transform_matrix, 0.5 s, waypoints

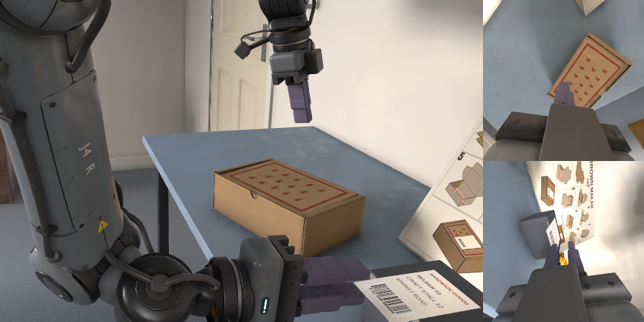R 203 -201 105, 100 0 -6, 6 0 100, 20. L 305 170 193, 26 0 -97, -68 -71 -18, 0. Base. Camera -43 -557 382, 29 90 -33, 96 -29 5
right matrix: -0.001 0.064 0.998 0.203 1.000 -0.003 0.001 -0.201 0.003 0.998 -0.064 0.105; gripper: 0.020
left matrix: 0.684 -0.681 0.261 0.305 -0.705 -0.709 -0.001 0.170 0.186 -0.183 -0.965 0.193; gripper: 0.000
base: 0.000 0.000 0.000

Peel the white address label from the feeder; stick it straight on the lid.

right matrix: 0.000 0.068 0.998 0.225 1.000 -0.003 0.000 -0.201 0.003 0.998 -0.068 0.075
left matrix: 0.684 -0.681 0.261 0.305 -0.705 -0.709 -0.002 0.169 0.186 -0.183 -0.965 0.194
base: 0.000 0.000 0.001
